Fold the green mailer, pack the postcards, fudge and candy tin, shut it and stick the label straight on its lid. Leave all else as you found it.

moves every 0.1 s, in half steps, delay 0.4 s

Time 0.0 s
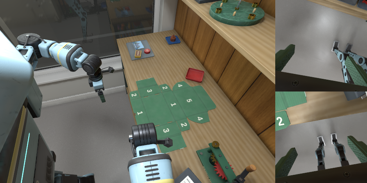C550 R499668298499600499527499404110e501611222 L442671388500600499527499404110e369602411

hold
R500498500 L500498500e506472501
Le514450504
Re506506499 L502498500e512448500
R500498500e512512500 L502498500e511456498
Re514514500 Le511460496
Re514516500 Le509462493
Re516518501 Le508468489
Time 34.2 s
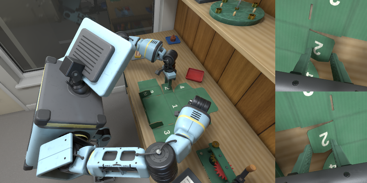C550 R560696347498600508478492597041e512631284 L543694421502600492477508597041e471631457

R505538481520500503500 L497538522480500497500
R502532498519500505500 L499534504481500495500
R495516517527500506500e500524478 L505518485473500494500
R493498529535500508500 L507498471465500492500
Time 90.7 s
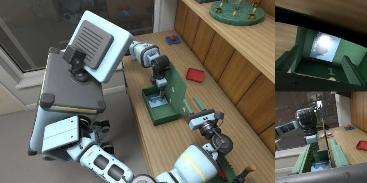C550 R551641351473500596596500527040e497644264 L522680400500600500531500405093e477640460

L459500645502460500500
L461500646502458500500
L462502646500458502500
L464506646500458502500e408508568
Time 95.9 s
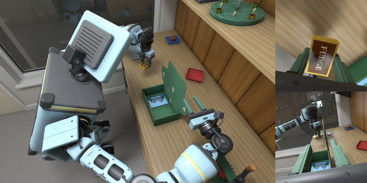C550 R551641351473500596596500527040e497644264 L508676449500600501571501429049e449640500

L527504395500520498500
L529504395498518500500
L529504395498518500500e542490412
L529506395500518500500
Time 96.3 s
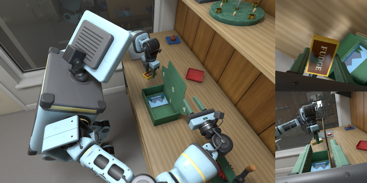C550 R551641351473500596596500527040e497644264 L514676425499600500557501418049e464639485

L529504395500520498500
L529504395500520498500
L529504395500518500500
L529504395498518500500
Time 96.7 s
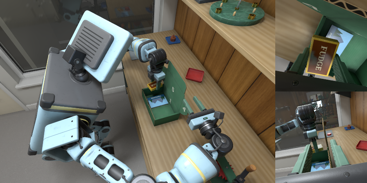C550 R551641351473500596596500527040e497644264 L520677402500600500544500410049e474638466

L523504419498514498500
L510502461500508498500
hold
hold
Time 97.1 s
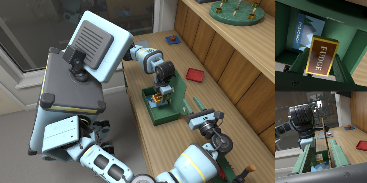C550 R551641351473500596596500527040e497644264 L526678380499600500531501405049e480637443

hold
hold
L500530500
L500560500
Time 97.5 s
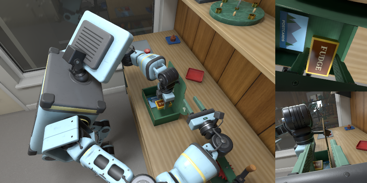C550 R551641351473500596596500527040e497644264 L528679372500600500526500403049e480637431

L502576500
L500572500
L500564500
L500550500
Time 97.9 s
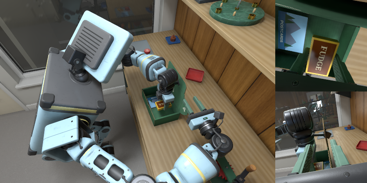C550 R551641351473500596596500527040e497644264 L528683372500600500526500404049e481638432

L500536502
L500524502
L500512500
hold
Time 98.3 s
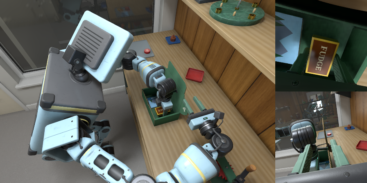C550 R551641351473500596596500527040e497644264 L528698372500600500526500403049e482647433

hold
hold
L500498500500500500514
hold
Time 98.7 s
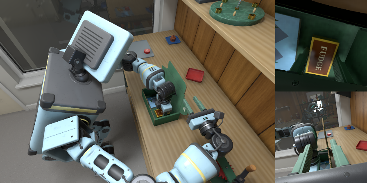C550 R551641351473500596596500527040e497644264 L528702372500600500526500404049e482650434

hold
hold
L500476500
L500434500
L499406506
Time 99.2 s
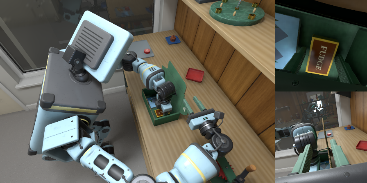C550 R551641351473500596596500527040e497644264 L528702372500600500526500404063e482650434

L495406515500498500500
L490424539500496500500
L481444568500494500500
L474464601500492500500
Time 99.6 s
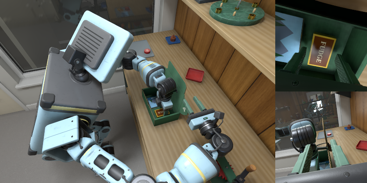C550 R551641351473500596596500527040e497644264 L528693372500600500526500403063e482646433

L466482626500490502500
L461492642500490502500
L461496646500490500500
L461496646500488500500e439498628
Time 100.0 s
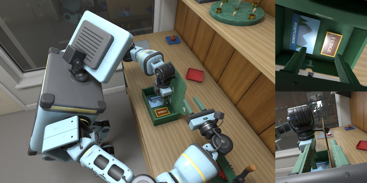C550 R551641351473500596596500527040e497644264 L525678383501600500530500404063e480638441

L462498646500488502500e424482618
L466500649500488502500e420484605
L472500647502486502500
L479502646502486500500
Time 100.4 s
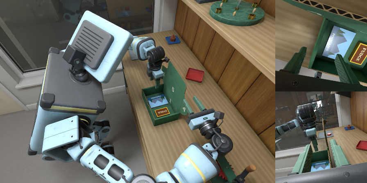C550 R551641351473500596596500527040e497644264 L517676413501600500537499407063e473638470

L485504647500486500500
L490506650500484500500
L498508650502482502500e439508541
L503510648502482502500
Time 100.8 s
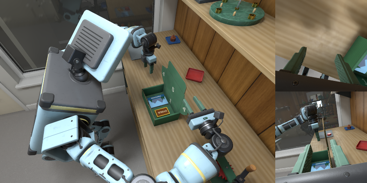C550 R551641351473500596596500527040e497643264 L510675444500600500546500411063e456637493

L507512647502484500500
L507518647502484500500
L508526643502482500500
L508534639502482500500
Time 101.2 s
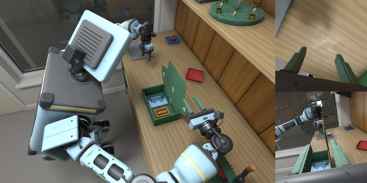C550 R551641351473500596596500527040e497643264 L509677476500600499556500417063e441640505

L509544633502486498500
L506538602502490498500
L505518547
L505504509502498500500
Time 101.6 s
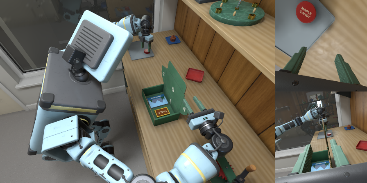C550 R551641351473500596596500527040e497643264 L510681508500600499567500425063e435642509

hold
hold
L508516503500500498517
L515534508
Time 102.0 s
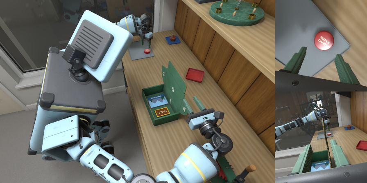C550 R551641351473500596596500527040e497643264 L511687525500600500571500429063e437645508

L517542511
L515540508
L507534505
L502532502
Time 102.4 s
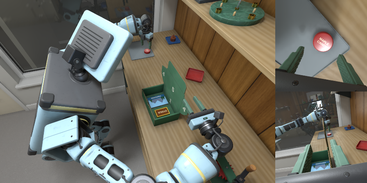C550 R551641351473500596596500527040e497643264 L512689525500600500571500430079e437645508

L500528502
L500526500e500502502
L500516500
L500506500500500500500
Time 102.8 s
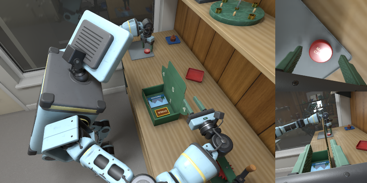C550 R551641351473500596596500527040e497643264 L515698527500600500571500430080e440649507

L500500500
hold
L500500500500500500470
hold
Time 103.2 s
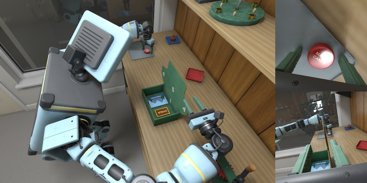C550 R551641351473500596596500527040e497644264 L515702527500600500571500430080e440650507

hold
hold
L500496500
L500474498
L501452494
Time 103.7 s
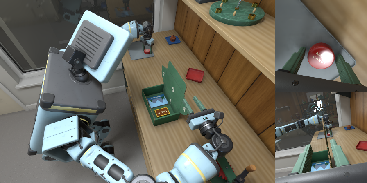C550 R551641351473500596596500527040e497644264 L515702527500600500571500430059e440650507

L499440480500502500500
L496440461500506500500
L494444434500508500500
L492448412500510500500
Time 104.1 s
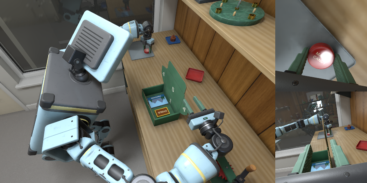C550 R551641351473500596596500527040e497644264 L515700527500600500571500430053e440649507

L491454393500512502500
L490460385498512502500
L489470379498514500500
Re500498500 L488474373498514500500e511486492
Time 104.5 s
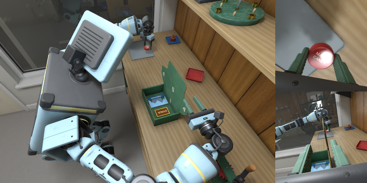C550 R551641351473500596596500527040e497644264 L514688518500600500569500427053e438644508

L489482367500516502500e521484485
L490488363500516502500
L494494363498516502500
L499494366498516500500
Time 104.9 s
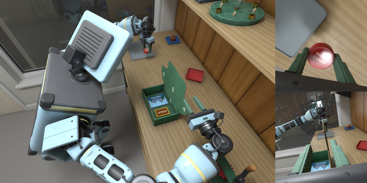C550 R551641351473500596596500527040e497644264 L512679495500600500562500421053e437642508

Re502500500 L505498369498516500500e558488455
L508500374498514500500e561488447
L514500377500514500500e562488439
L521502382500514500500e561490433
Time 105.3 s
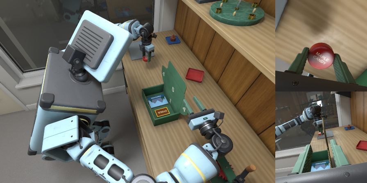C550 R551641351473500596596500527040e497643264 L509676466500600501552500415053e444639503

L527506385500512502500
L530506387498512500500
L532506388498512500500
L532508390498512500500
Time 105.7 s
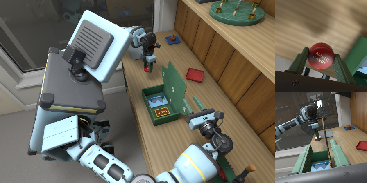C550 R551641351473500596596500527040e497643264 L511676439500600500542500409053e457637492

L532508390500512500500
L529508397500512498500
L518504436
L505502479
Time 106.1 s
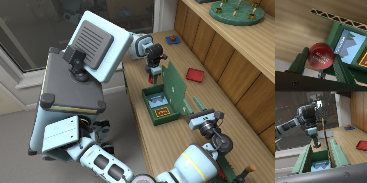C550 R551641351473500596596500527040e497643264 L517677414500600500534500406053e470636474

hold
L500500502
L502504500
L500526500
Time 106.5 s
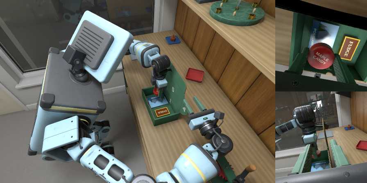C550 R551641351473500596596500527040e497643264 L523679394500600500527501404053e478636456

L500552502
L500566502e503528507
L500566500e501524506
L500554500e501524504
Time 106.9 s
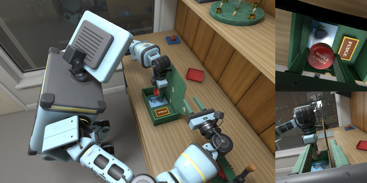C550 R551641351473500596596500527040e497643264 L523679394500600500527500404053e478636456

L500542500
L500530502
L500520500
L500510500
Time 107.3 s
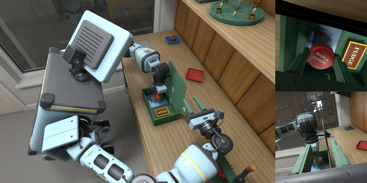C550 R551641351473500596596500527040e497643264 L523691394500600500527500404053e478642457

hold
hold
R501500520498502502500 L500498500500500500515
R502500539497502504500 L500490500
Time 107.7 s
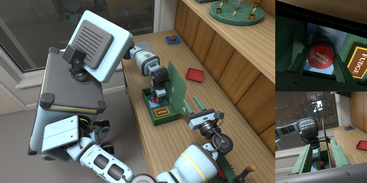C550 R551641351473500596596500527040e497643264 L523699394500600500527500404053e478646457

R499500544 L500456500
R498500540500500502500 L500422500
R494500538 L497410504496494499500
R490500537 L494420511492486501500
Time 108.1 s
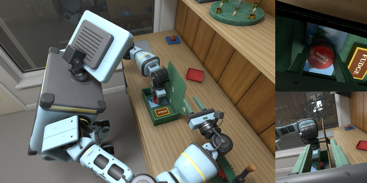C550 R551641353473500596596500527040e497643265 L523699394500600500527500404053e478646457

R490500537 L488440524484474499500
R491500533 L483458532476462500500
R495500521 L479472541470452499500
L479480545466446499500
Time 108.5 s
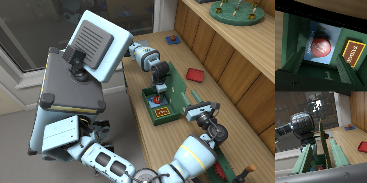C550 R551641362473500596596502527040e500643269 L523685394501600499528499404068e478639457

L478484547466444499500
L478484549465444501500e439516591
L480482549464442498500
L482482552464442498500
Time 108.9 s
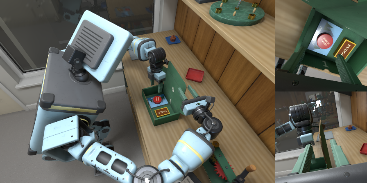C550 R549641368473500596596502527040e501643270 L519675401504598483552484416068e472638471

L484484550466444499500
L490484549465444501500
L499484544464444500500
L509484544464444498500
